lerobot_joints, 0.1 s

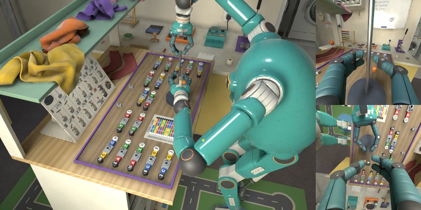R joints 141 51 -83 100 122 -91 66, 417 -28 292, 1 1 -100, 97 23 1, 13, tips 0 -16 145, 12 15 147, -12 15 147. L joints 57 65 -55 131 -69 -3 -140, 415 -18 163, 30 -96 0, -96 -30 -1, 18, tips 0 18 145, 12 -17 147, -12 -17 146. Torso joints 415. Base. Camera 185 1049 930, 23 -72 -66, -95 -30 0
{"right_j1.pos": 140.8, "right_j2.pos": 51.4, "right_j3.pos": -83.1, "right_j4.pos": 100.3, "right_j5.pos": 122.0, "right_j6.pos": -91.3, "right_j7.pos": 66.0, "right_grip.pos": 11, "right_thumb_x.pos": 0.0, "right_thumb_y.pos": -15.7, "right_thumb_z.pos": 145.0, "right_index_x.pos": 11.5, "right_index_y.pos": 15.0, "right_index_z.pos": 147.0, "right_middle_x.pos": -11.5, "right_middle_y.pos": 14.7, "right_middle_z.pos": 146.5, "left_j1.pos": 57.2, "left_j2.pos": 64.8, "left_j3.pos": -55.2, "left_j4.pos": 130.5, "left_j5.pos": -69.0, "left_j6.pos": -2.6, "left_j7.pos": -139.6, "left_grip.pos": 15, "left_thumb_x.pos": 0.0, "left_thumb_y.pos": 18.4, "left_thumb_z.pos": 145.3, "left_index_x.pos": 11.5, "left_index_y.pos": -17.1, "left_index_z.pos": 146.5, "left_middle_x.pos": -11.5, "left_middle_y.pos": -17.0, "left_middle_z.pos": 146.3, "t1.pos": 414.7, "forward.pos": 0.0, "left.pos": 0.0, "turn_left.pos": 0.0}

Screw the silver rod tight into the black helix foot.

{"right_j1.pos": 138.5, "right_j2.pos": 50.6, "right_j3.pos": -80.0, "right_j4.pos": 99.3, "right_j5.pos": 120.4, "right_j6.pos": -93.5, "right_j7.pos": 38.5, "right_grip.pos": 11, "right_thumb_x.pos": 0.0, "right_thumb_y.pos": -15.7, "right_thumb_z.pos": 144.9, "right_index_x.pos": 11.5, "right_index_y.pos": 14.8, "right_index_z.pos": 147.1, "right_middle_x.pos": -11.5, "right_middle_y.pos": 14.0, "right_middle_z.pos": 145.8, "left_j1.pos": 57.2, "left_j2.pos": 64.8, "left_j3.pos": -55.2, "left_j4.pos": 130.5, "left_j5.pos": -69.0, "left_j6.pos": -2.6, "left_j7.pos": -139.6, "left_grip.pos": 15, "left_thumb_x.pos": 0.0, "left_thumb_y.pos": 18.7, "left_thumb_z.pos": 145.3, "left_index_x.pos": 11.5, "left_index_y.pos": -17.2, "left_index_z.pos": 146.5, "left_middle_x.pos": -11.5, "left_middle_y.pos": -17.1, "left_middle_z.pos": 146.3, "t1.pos": 414.7, "forward.pos": -0.1, "left.pos": -0.2, "turn_left.pos": 0.0}
